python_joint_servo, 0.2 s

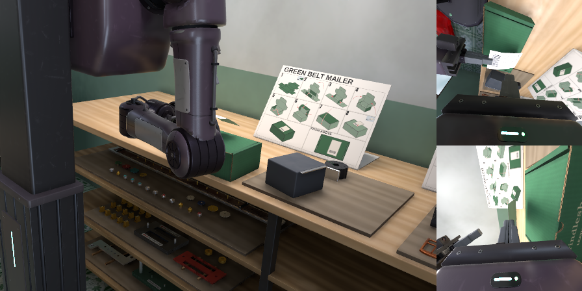R joints -2 11 -75 101 74 -11 -91, 422 20 963, 99 1 -17, -17 -1 -99, 0. L joints 66 40 -60 106 -84 -8 75, 480 62 1052, 11 -41 -91, 96 27 0, 0. Torso joints 813. Base. Camera -464 -748 1282, 73 60 -33, 65 -75 8
right.servo_j([-0.036, 0.184, -1.300, 1.771, 1.296, -0.187, -1.586])
right.gripper.move(0.000)
left.servo_j([1.159, 0.690, -1.050, 1.844, -1.462, -0.139, 1.305])
left.gripper.move(0.000)
torso.move(0.813)
base.move(0.000, 0.000, 0.000)

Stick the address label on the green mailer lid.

right.servo_j([-0.036, 0.186, -1.298, 1.775, 1.294, -0.190, -1.584])
left.servo_j([1.159, 0.688, -1.051, 1.844, -1.462, -0.140, 1.305])
